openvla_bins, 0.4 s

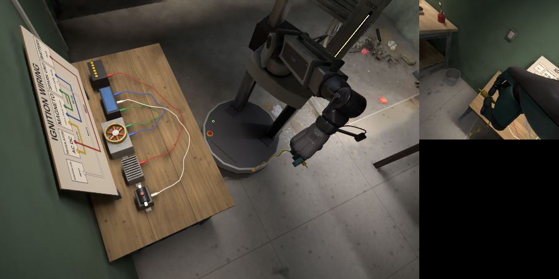R 293 68 842, -3 51 86, -80 51 -33, 0, tips 19 38 105, 19 57 103, 7 32 70, -8 29 64, -17 31 56. Base. Camera 2019, 14 -40 -91

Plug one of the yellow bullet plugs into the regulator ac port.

118 115 99 123 141 163 0 128 128 128 128 128 128 128 128 128 128 128 128 128 128 128 128 128 128
